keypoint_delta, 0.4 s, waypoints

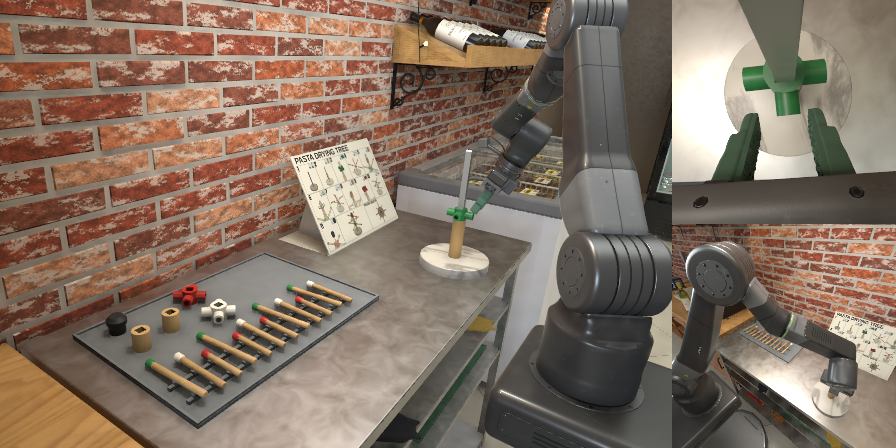R 395 392 1224, -38 89 24, 53 -1 85, 36. Base. Camera 577, 2 35 94, 100 -5 0

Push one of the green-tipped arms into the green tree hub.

R440482460517506478517517459 B500500500
